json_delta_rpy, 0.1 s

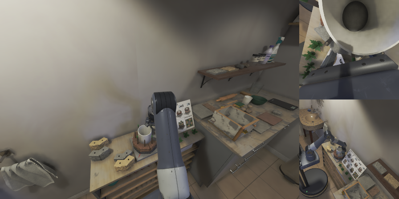R 558 -146 131, 1 0 -100, 62 78 0, 89. Base. Camera 23 117 829, 77 -34 -54, -40 -92 0

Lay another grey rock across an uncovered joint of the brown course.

{"arm": {"position": {"x": -0.2, "y": -0.5, "z": 9.1}}}
